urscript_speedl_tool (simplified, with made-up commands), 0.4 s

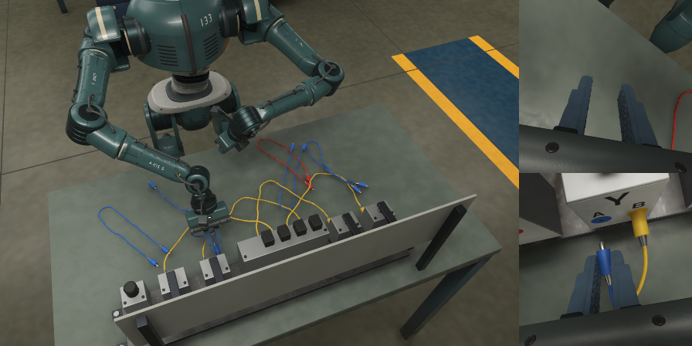R -125 999 536, 18 87 -46, -93 0 -36, 12. L -106 920 841, -34 87 34, 71 0 71, 28. Base. Camera 1056, 0 78 62, 100 0 0

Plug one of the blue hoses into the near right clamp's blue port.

right: speedl(in_tool([0.024, 0.009, 0.020, -0.02, 0.00, 0.02]), a=5)
right: rq_move(254)
left: speedl(in_tool([0.001, -0.003, 0.001, -0.01, 0.03, -0.01]), a=5)
left: rq_move(191)
set_base([0.000, 0.000, 0.000])
